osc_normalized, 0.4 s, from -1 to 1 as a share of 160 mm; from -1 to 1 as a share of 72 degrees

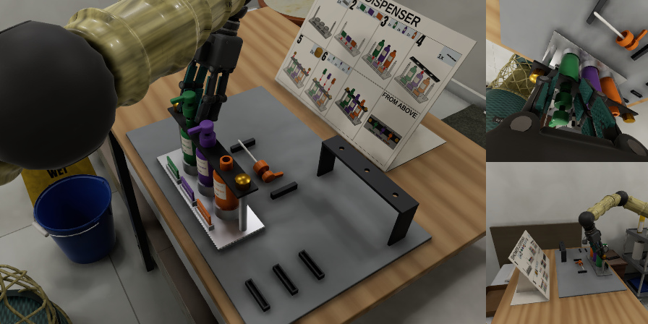R 714 -23 163, -37 -21 -91, 47 -88 1, 39. Camera 592 -684 653, 22 69 -69, 95 -30 0

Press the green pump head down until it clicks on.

[-0.020, -0.011, 0.179, 0.037, -0.064, 0.000, 0.30]
